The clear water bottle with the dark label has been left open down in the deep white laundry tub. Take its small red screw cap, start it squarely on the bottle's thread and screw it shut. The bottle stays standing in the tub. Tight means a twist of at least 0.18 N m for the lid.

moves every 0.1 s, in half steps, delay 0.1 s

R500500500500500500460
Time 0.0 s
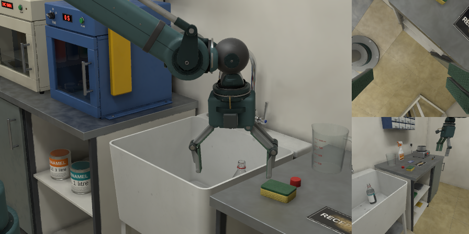C519 R538647563506600504598495481164e393499569

R505500505500494498460
R510502513497484494460
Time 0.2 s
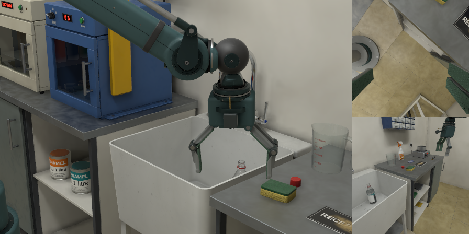C519 R539647564506600504598494482164e393499569

R521504529494468487500
R532504548492450477500
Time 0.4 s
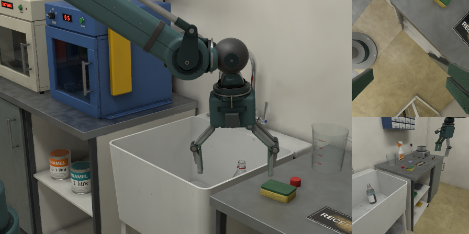C519 R540648565508600503599492490159e393499569

R542506564489434469460
R547508569487426466460
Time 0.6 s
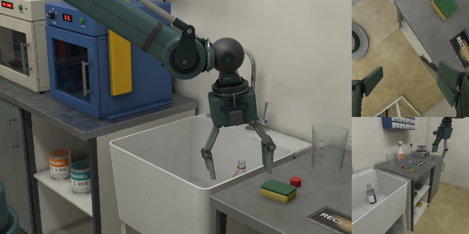C519 R544648571517599502598483512124e392499570

R552508575483422466460
R553508577479420471460
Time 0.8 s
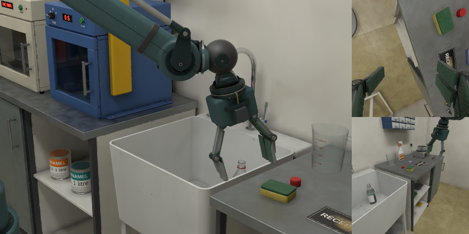C519 R549649579528596503587473541123e391499571

R555510580476418475460
R555512580475418480464
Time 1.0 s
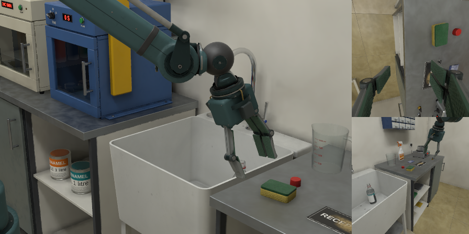C519 R555650588536593503568471568087e392499573

R555514580473418486500
R555516582472418490500
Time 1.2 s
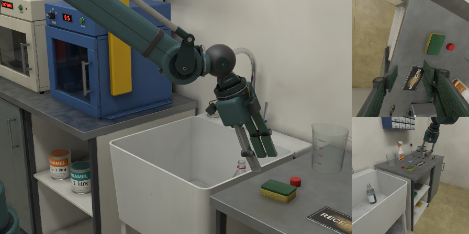C519 R561652597540591505541477588062e396500574

R556520584470418491500
R555522582470418491500
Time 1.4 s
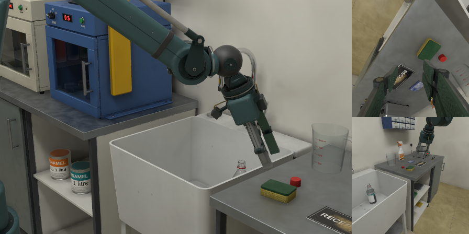C519 R568654606541591507512487599062e403501577

R555524580470418492500
R555528580468418493500
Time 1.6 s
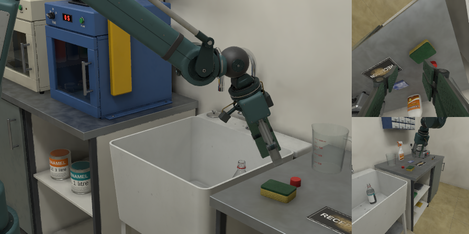C519 R574656614541591508480500598062e410504580

R555532582468418491500
R555536580470418491500
